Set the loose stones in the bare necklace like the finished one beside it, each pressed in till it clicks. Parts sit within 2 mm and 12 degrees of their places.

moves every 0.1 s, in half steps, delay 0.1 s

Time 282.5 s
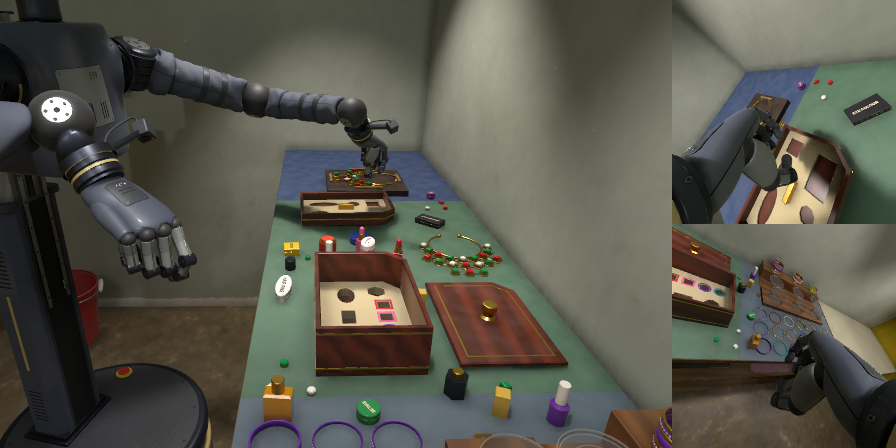C523 R446581385504600497588495454016t517525606i517568608m506544574r490540566l479539560e351545359 L529602566503600504447505415015t517474606i517432608m506457574r490460566l479461559e446556590

L509488446
L504494472
hold
L500500500500500500500
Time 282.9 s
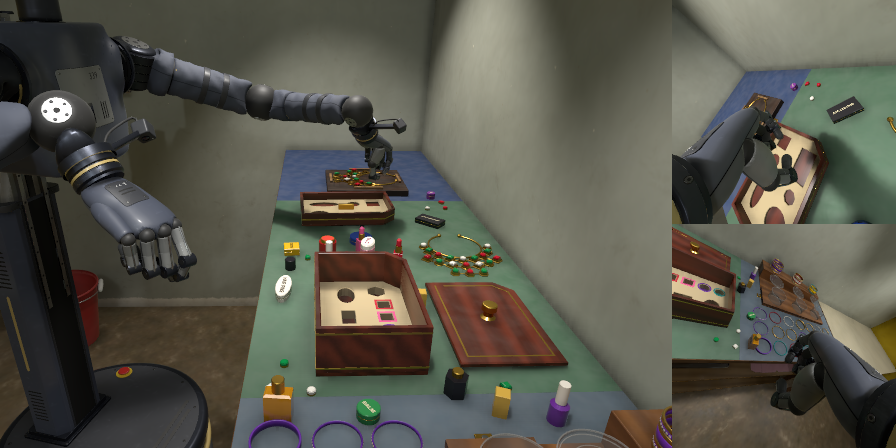C523 R446581384505600497588495454016t517525606i517568608m506544574r490540566l479539560e351545359 L531600556503600504449505414015t517474606i517432608m506457574r490460566l479461559e451556580

hold
L500500500
B503500494
B508500482
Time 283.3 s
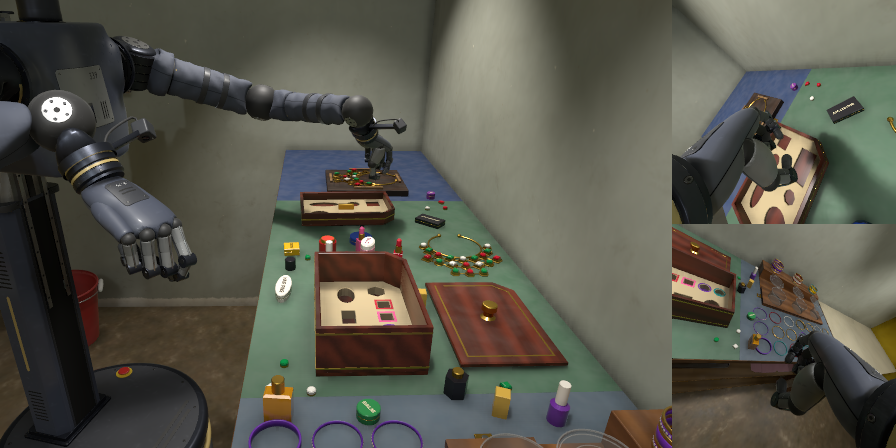C523 R446581384505600497588495454016t517525606i517568608m506544574r490540566l479539560e351545359 L531600556503600504449505414015t517474606i517432608m506457574r490460566l479461559e451556580

B515500468
R502502496 L502502494 B520499456
R500504494 B525499446
R498502496 L502500494 B529498438
